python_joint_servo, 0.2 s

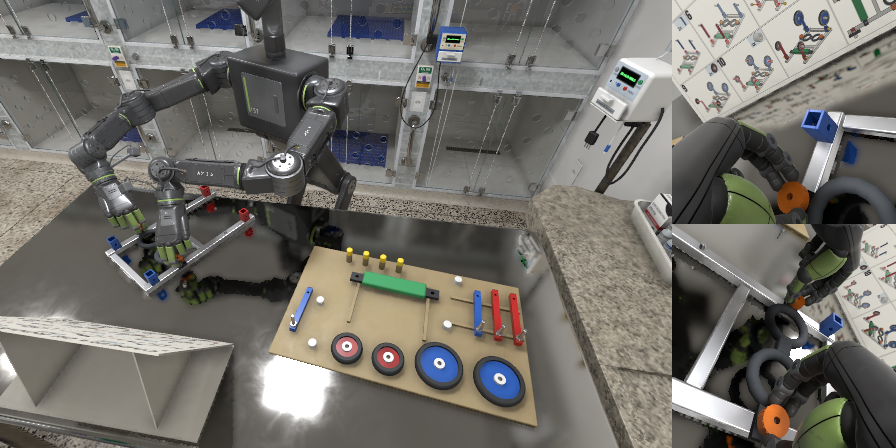R joints 74 31 -72 70 100 -63 -45, 577 -96 44, 1 4 -100, 25 97 4, 22, tips 15 27 124, 24 65 126, 6 63 125, -10 40 66, -22 39 59. L joints 78 15 -84 78 40 -100 101, 594 93 45, 3 3 -100, -75 -66 -4, 21, tips 15 -29 124, 24 -65 125, 7 -65 125, -10 -40 66, -21 -39 59. Torso joints 438. Base. Camera 870 755 725, -61 -39 -69, -54 84 1
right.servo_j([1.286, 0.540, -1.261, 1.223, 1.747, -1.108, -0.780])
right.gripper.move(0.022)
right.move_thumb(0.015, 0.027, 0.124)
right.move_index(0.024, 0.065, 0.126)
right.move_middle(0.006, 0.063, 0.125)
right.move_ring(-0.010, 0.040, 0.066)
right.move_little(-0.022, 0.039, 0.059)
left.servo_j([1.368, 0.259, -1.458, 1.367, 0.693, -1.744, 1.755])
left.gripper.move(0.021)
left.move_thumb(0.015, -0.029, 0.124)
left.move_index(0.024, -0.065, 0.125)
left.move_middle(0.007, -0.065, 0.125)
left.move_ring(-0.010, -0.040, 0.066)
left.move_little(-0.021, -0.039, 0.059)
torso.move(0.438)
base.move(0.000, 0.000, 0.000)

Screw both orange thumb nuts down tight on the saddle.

right.servo_j([1.283, 0.586, -1.287, 1.326, 1.648, -1.016, -0.556])
right.gripper.move(0.006)
right.move_thumb(0.016, 0.035, 0.122)
right.move_index(0.023, 0.060, 0.124)
right.move_middle(0.006, 0.061, 0.124)
right.move_ring(-0.010, 0.040, 0.064)
right.move_little(-0.022, 0.040, 0.059)
left.servo_j([1.367, 0.315, -1.464, 1.437, 0.688, -1.658, 1.650])
left.gripper.move(0.005)
left.move_thumb(0.016, -0.045, 0.119)
left.move_index(0.023, -0.059, 0.123)
left.move_middle(0.006, -0.058, 0.122)
left.move_ring(-0.010, -0.040, 0.063)
left.move_little(-0.021, -0.039, 0.057)
